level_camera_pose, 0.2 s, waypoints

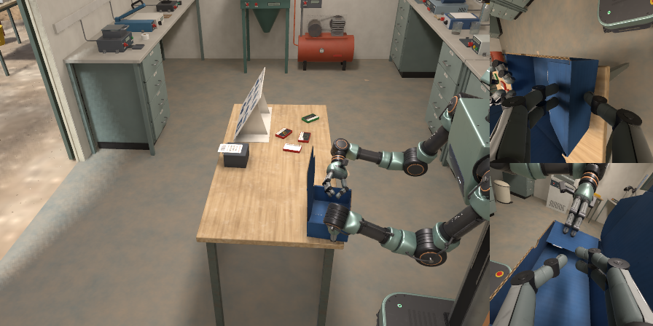R 327 1050 1303, -23 34 -91, -91 -41 7, 11, tips 0 -15 145, 12 14 146, -12 13 146. L 303 1091 1155, 16 78 61, -19 63 -75, 37, tips 0 28 146, 12 -26 146, -12 -26 146. Base. Camera 1955, -2 56 83, 100 4 0
R582763576477534409409459507011t500500500i500500500m500500500 L576773539516578561481563425037t500500500i500500500m500500500 B500500500

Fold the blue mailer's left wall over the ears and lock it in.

R581764570477536410403484518012 L576773538516578560481562424035i500503500m500502499
